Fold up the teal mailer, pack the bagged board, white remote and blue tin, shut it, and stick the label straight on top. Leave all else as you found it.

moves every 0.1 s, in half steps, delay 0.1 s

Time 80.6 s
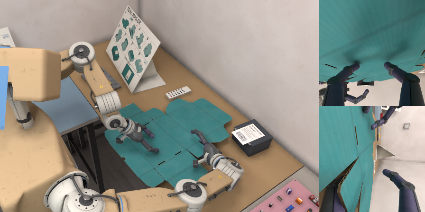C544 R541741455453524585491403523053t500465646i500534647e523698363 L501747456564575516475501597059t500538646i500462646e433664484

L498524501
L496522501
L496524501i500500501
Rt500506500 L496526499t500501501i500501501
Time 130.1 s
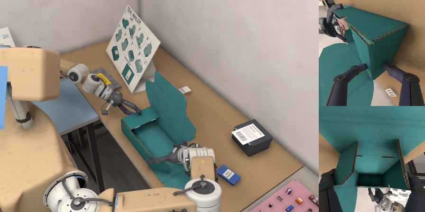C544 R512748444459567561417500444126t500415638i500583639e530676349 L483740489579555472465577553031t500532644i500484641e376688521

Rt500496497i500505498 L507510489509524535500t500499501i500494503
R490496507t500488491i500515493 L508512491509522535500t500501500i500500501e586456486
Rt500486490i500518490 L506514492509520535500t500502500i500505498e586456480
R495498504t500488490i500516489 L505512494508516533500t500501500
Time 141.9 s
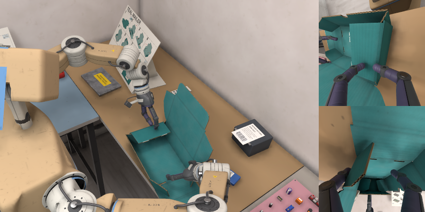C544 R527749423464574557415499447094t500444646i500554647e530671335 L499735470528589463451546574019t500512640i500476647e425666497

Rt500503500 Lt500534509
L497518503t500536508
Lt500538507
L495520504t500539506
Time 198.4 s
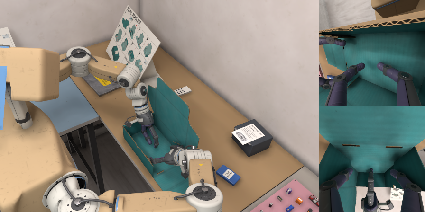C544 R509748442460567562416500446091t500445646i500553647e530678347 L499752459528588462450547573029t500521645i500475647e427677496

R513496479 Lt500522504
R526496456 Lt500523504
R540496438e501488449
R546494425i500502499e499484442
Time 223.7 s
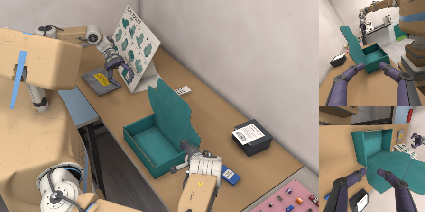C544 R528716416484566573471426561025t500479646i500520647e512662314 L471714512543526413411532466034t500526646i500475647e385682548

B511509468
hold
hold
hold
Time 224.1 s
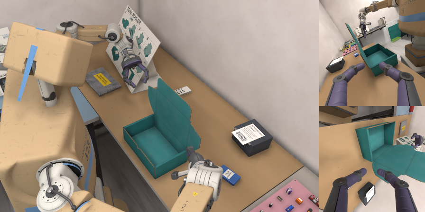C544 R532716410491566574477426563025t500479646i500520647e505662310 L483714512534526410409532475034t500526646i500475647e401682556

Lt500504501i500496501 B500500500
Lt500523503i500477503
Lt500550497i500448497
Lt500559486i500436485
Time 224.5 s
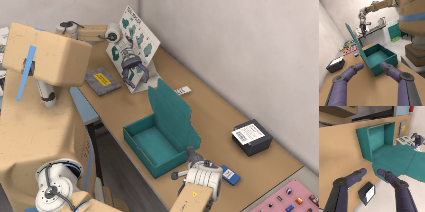C544 R531716410491566574477426563025t500479646i500520647e505662311 L483714512534526410409532475048t500533648i500469649e402682556

Lt500550478i500446478
hold
Lt500512490
hold
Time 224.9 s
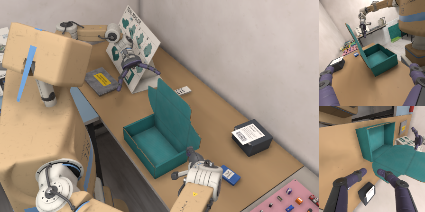C544 R531716410491566574477426563025t500479646i500520647e505662311 L483714512534526410409532475126t500593633i500402632e401682555

hold
hold
L479504519504494505500t500489509i500513508
L460512546509486510500t500487511
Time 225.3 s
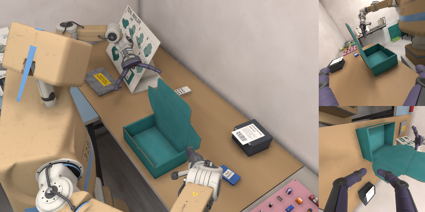C544 R531716410491566574477426563025t500479646i500520647e505662311 L483714512534526410409532474126t500600627i500400630e400681555

L438518571515480514500t500491507i500506504
L423524584518476519500t500493504i500511505
L411534584520476525500t500498502i500504502
L400542583522478531500t500496503i500512506
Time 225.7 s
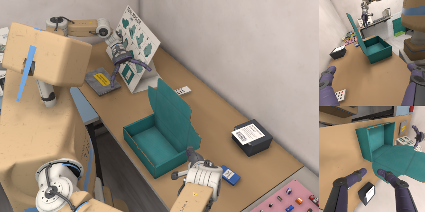C544 R531716410491566574477426563025t500479646i500520647e505662311 L470719528544540420410524463126t500587637i500414638e387672553

L397546580523480535500t500488506i500523509
L400548577523480535500t500498501i500502501
L405546579523480535500t500504498i500490496
L412540583524482532500
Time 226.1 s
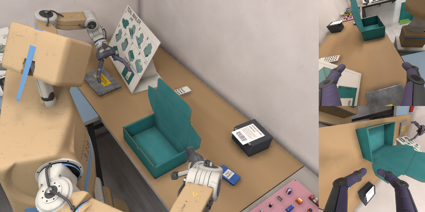C544 R531716410491566574477426563025t500479646i500520647e505662311 L449730546544562435413510451126t500581641i500425644e381664551

L417534584524482530500
L421526578523484527500
L437518561519488521500
L457510543513492517500
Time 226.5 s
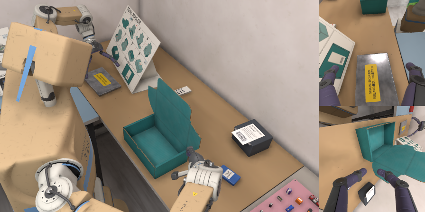C544 R531716410491566574477426563025t500479646i500520647e505662311 L434737562538577449418502442126t500587638i500414639e382661550

L477504522
Le504492499
L499500496502500501500
L499498496
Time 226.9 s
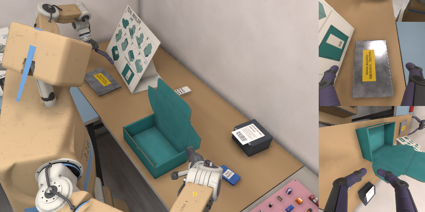C544 R531716410491566574477426563025t500479646i500520647e505662311 L428739569534582455420500439126t500587638i500414639e384659550

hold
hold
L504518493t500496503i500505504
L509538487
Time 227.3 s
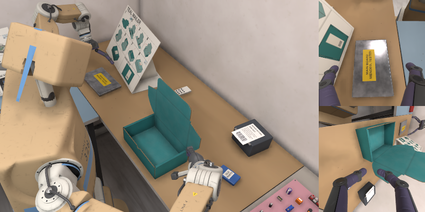C544 R531716410491566574477426563025t500479646i500520647e505662311 L428739569534583456421500439126t500587638i500414639e383660550

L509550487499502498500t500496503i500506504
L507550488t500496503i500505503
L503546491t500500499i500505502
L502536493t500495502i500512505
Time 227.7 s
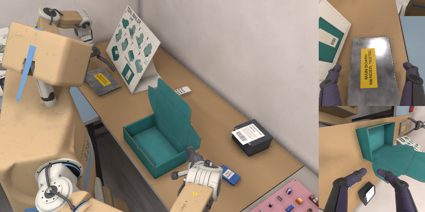C544 R531716410491566574477426563025t500479646i500520647e505662311 L430750566534582455420500440126t500581642i500420644e384666552

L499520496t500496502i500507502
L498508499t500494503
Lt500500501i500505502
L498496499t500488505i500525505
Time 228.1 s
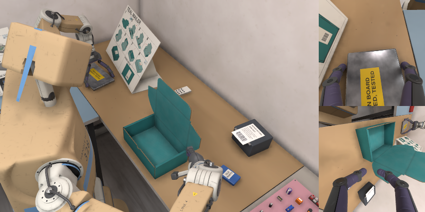C544 R531716410491566574477426563025t500479646i500520647e505662311 L430755566534583455420500440126t500576644i500428646e384667552

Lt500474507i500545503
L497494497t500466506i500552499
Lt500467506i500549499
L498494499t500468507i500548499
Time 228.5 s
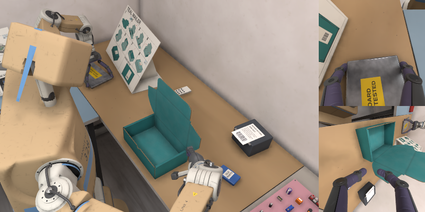C544 R531716410491566574477426563025t500479646i500520647e505662311 L430754566534583455420500440124t500575645i500434648e384667552

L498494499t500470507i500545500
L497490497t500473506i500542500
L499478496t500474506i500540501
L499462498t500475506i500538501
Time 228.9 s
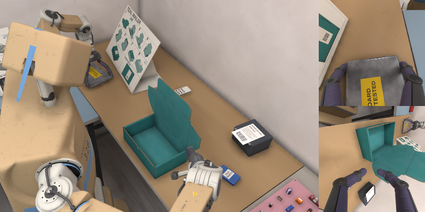C544 R531716410491566574477426563025t500479646i500520647e505662311 L430753566534583455420500440125t500575645i500433647e384667552

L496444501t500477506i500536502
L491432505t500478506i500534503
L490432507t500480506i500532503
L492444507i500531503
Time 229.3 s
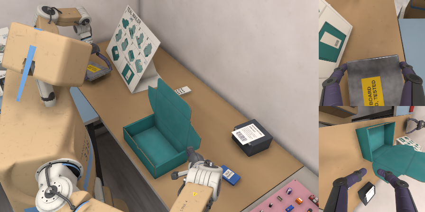C544 R531716410491566574477426563025t500479646i500520647e505662311 L429740568534583455420500440125t500575645i500433647e383660550

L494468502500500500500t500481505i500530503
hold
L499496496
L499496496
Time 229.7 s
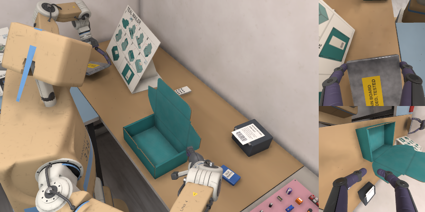C544 R531716410491566574477426563025t500479646i500520647e505662311 L428736569534583455420500440125t500575645i500433647e384658550

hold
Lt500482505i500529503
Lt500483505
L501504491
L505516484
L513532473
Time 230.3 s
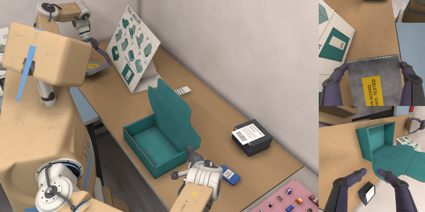C544 R531716410491566574477426563025t500479646i500520647e505662311 L429737568534583455420500440125t500575645i500433647e383659550

L522546462
L526550456
L528546456
L525534459
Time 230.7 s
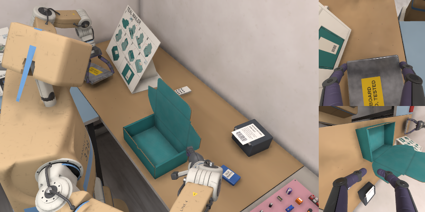C544 R531716410491566574477426563025t500479646i500520647e505662311 L433746562534583455420500440125t500575645i500433647e380664550

L524522461500502500500
L521514466500506500500
L520508469500508500500
L515506474502506499500t500491503i500514503
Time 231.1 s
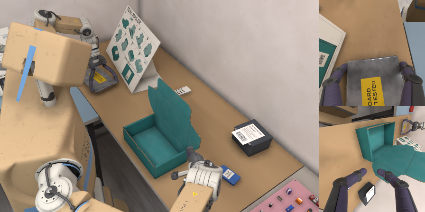C544 R531716410491566574477426563025t500479646i500520647e505662311 L438752554532583454419499442125t500575645i500434647e380666550

L509502483502504499500t500499500i500500501
L503498489t500502499i500498500
L501496496499502498500t500504498i500496500
L499496498t500510495i500488496
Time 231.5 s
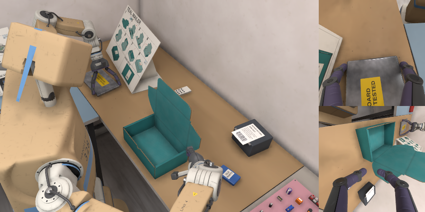C544 R531716410491566574477426563025t500479646i500520647e505662311 L441754550531583454417500444126t500576645i500431647e380667551

Lt500511493i500485493
Lt500505497
hold
Lt500498501
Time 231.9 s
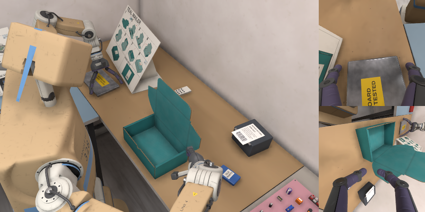C544 R531716410491566574477426563025t500479646i500520647e505662311 L441754550531583453417500445126t500587639i500418642e381667551

hold
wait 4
L499494498
L498490499
L496480501
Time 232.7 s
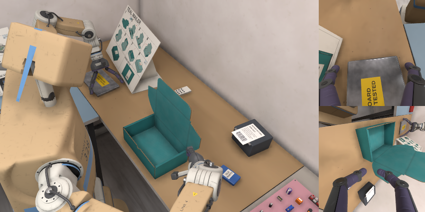C544 R531716410491566574477426563025t500479646i500520647e505662311 L441753550531583453417500445126t500585640i500415640e380667551

L494464506
L488456514
L479460527
L469466543
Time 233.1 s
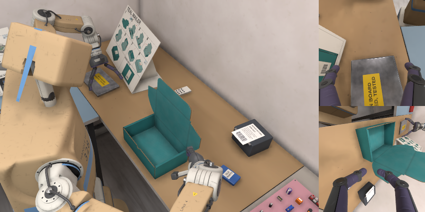C544 R531716410491566574477426563025t500479646i500520647e505662311 L440748552531583454417500445126t500585640i500415640e379665550

L459468558e530486508
L455472564e543478510
L455476560e549474510
L467482548e549478508
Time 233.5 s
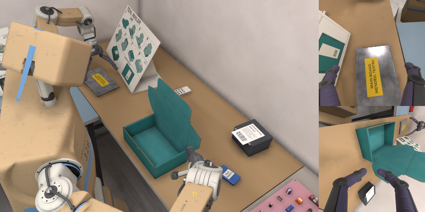C544 R531716410491566574477426563025t500479646i500520647e505662311 L432741564531583453417500445126t500585640i500415640e384662551

L482488524
L493496504
hold
L497498497
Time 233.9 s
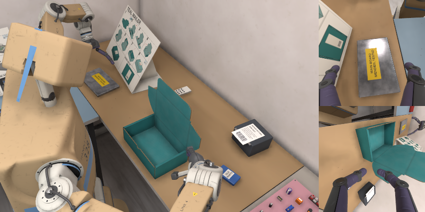C544 R531716410491566574477426563025t500479646i500520647e505662311 L428739571531583453417500445126t500585640i500415640e390658552

hold
hold
L490494488501492502500t500502499i500498499
L483494480502486501500e448504487
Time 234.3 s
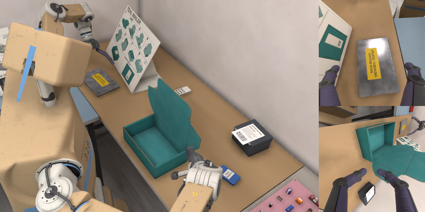C544 R531716410491566574477426563025t500479646i500520647e505662311 L427739571531583453417500444126t500585640i500415640e390658552

L485496477502486499500
Lt500501499
hold
L499498498
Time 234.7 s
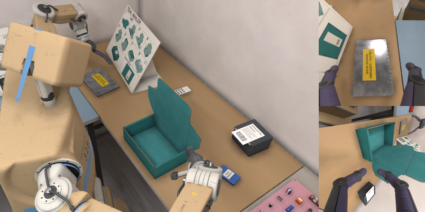C544 R531716410491566574477426563025t500479646i500520647e505662311 L425739568534583457421500438126t500587638i500414639e380659549

hold
L500508494t500495503i500507504
L505526488498500499500
L508542485t500495503
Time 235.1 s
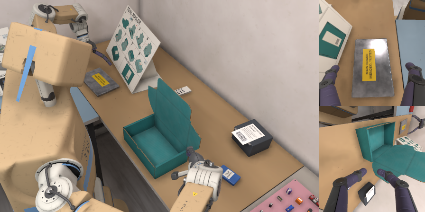C544 R531716410491566574477426563025t500479646i500520647e505662311 L426742567534583456421500438126t500584640i500418642e380661550

L508550485t500497502i500503502
L507546488t500497502i500502501
L503542491t500502499i500501500
L499530496t500494503i500513505
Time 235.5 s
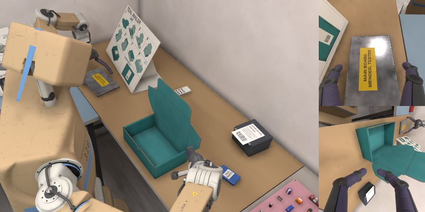C544 R531716410491566574477426563025t500479646i500520647e505662311 L428752565535582455421500438126t500581642i500421644e380666551

L498514499t500496502i500504502
Lt500488504i500508502
Lt500493503i500516504
Lt500482505i500536505
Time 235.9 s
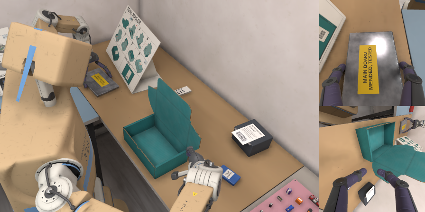C544 R531716410491566574477426563025t500479646i500520647e505662311 L427755565535583455421500438126t500573645i500429646e381667551

L498494499t500471506i500553502
Lt500472506i500546502
Lt500471506i500544500
L499494498t500473506i500541500
L499492498t500475506i500538501
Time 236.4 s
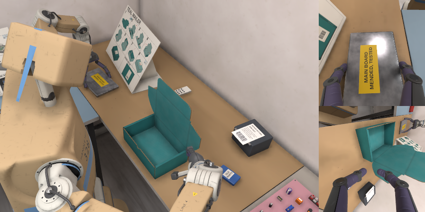C544 R531716410491566574477426563025t500479646i500520647e505662311 L427754565535583456421500438124t500574646i500433648e381667551

L497484497t500476506i500535502
L497470497t500479506i500531503
L498452499t500481506i500528503
L495434504t500482505i500526503
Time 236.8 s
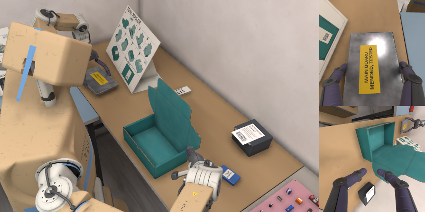C544 R531716410491566574477426563025t500479646i500520647e505662311 L427750566535583456422500438124t500575646i500434647e380665550

L492430507t500482505i500525503
L492440507i500526503e514468498
L493456504e514470498
L496476499
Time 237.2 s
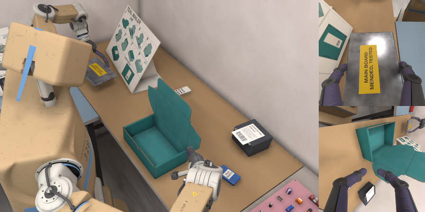C544 R531716410491566574477426563025t500479646i500520647e505662311 L426738568535583456421500438125t500574646i500433647e380659549

L498492499
hold
hold
B499499504
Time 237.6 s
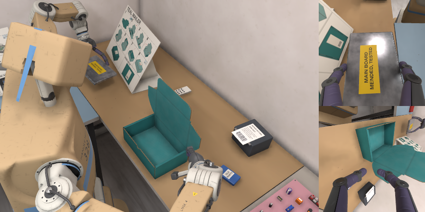C544 R531716410491566574477426563025t500479646i500520647e505662311 L426736568535583456421500438125t500574646i500433647e381657549

B494495517
B489489534
B484484549
B481481560
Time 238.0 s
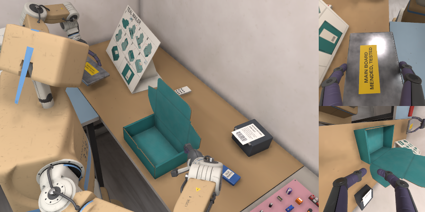C544 R529716414486566574473426561025t500479646i500520647e509662312 L413737564537583458426499433125t500574646i500433647e373657544

B479479565
B479479564
B481482558
B486486546
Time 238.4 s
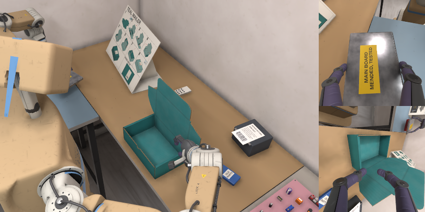C544 R521716424472566570462426555025t500479646i500520647e520662320 L380736550545583466439500421125t500574646i500433647e345657524

B491491528
hold
hold
hold
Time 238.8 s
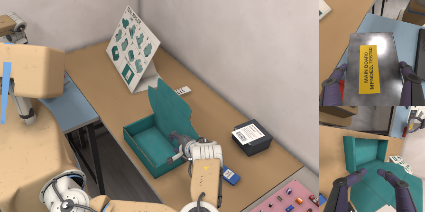C544 R519716427468566568459426553025t500479646i500520647e525662325 L369737544547583469445500417125t500574646i500433647e332657512

hold
L498494494
hold
hold
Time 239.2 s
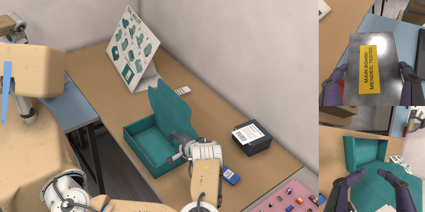C544 R518716427468566568459426553025t500479646i500520647e525662324 L368736543547583469445500417125t500574646i500433647e332657511

hold
R509498468502486480500t500491500i500509500 L517494493499504496500
R519498433506472458500t500486500i500514500 L538492488500506492500
R524498407508460443500 L567486480497512484500
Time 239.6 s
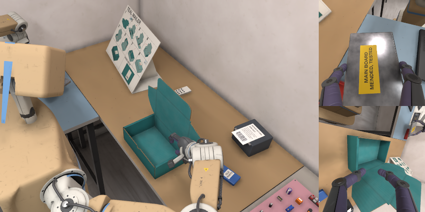C544 R520716423470568567449429549034t500474646i500525647e524662323 L371736543548582467443500418125t500574646i500433647e333657512

R523502397509452439500 L592482474497516478500
R518502407506452444500 L605480468497518476500
R508502424503460455500 L612474464496520474500
R503500455500474473500 L612466457496522472500
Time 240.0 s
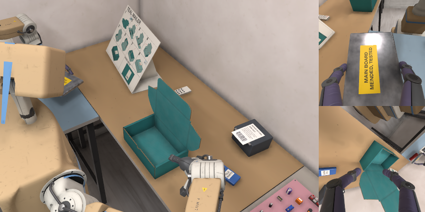C544 R524717404479575563413456523052t500466646i500534647e519660308 L390733538555573460435508425125t500574646i500433647e333662514

R500500481 L612458449497524470500
L610446441496526468500t500484504i500526503
L611436431496528468500
L601430421498530467500
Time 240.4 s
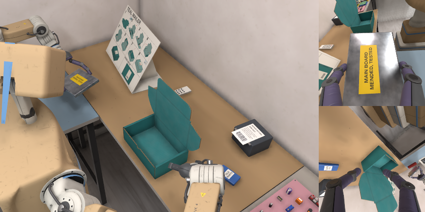C544 R525717400480577561408463516052t500465646i500534647e517661305 L415724527560560447425521437125t500575646i500433647e337669518

L591424414500530466500
L581418408500530466500t500485505i500523503
L570416408500530466500i500522503
L560412402500530466500t500486504i500521503
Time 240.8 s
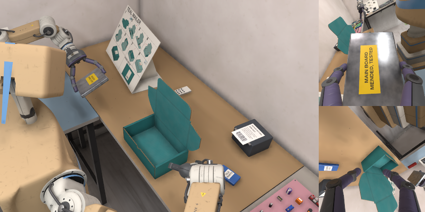C544 R525717400480577561408463516052t500465646i500534647e517660305 L435706506559545433419541457125t500575646i500433647e344677522

L551410399502530466500
L541410395502530466500t500484505i500522503
L534410393500528466500t500485505
L537408397495524470500t500486505i500521503
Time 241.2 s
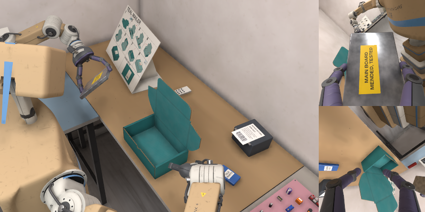C544 R525717400480577561408463516052t500465646i500534647e517660305 L443690487553535423423557473125t500575645i500433647e350681524

L544408399491520471500
L559420407489510478500t500483505i500522503
L576434412490500486500t500482505i500523503
L594458419490488495500i500524503
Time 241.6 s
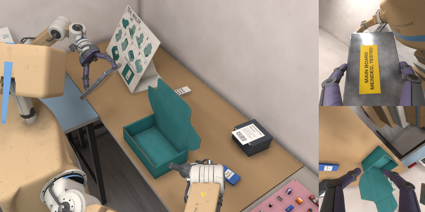C544 R525717400480577561408463516052t500465646i500534647e517660305 L457671465549522416431569477125t500575646i500433647e374688528

L606482422492478502500t500483505
L611514426499470509500t500484504
L610542435504464513500
L598572451511460515500
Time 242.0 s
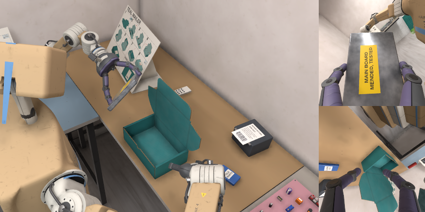C544 R525717400480577561408463516052t500465646i500534647e517660305 L480674450563524426433564464125t500575645i500433647e399689525

L586594467519458515500t500485505i500523504e576502468
L569616487527458515500t500486504i500521503e563506468
L552626505531460513500t500487504i500519503e549512470
L533626519535464512500i500520503
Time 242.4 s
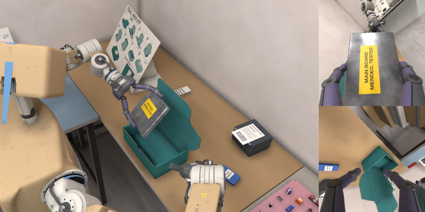C544 R525717400480577561408463516052t500465646i500534647e517660305 L495693446575539447436564457125t500575645i500433647e410690520

L519620528536468510500
L506598532534476508500
L497578532527482506500
L496542522516488504500
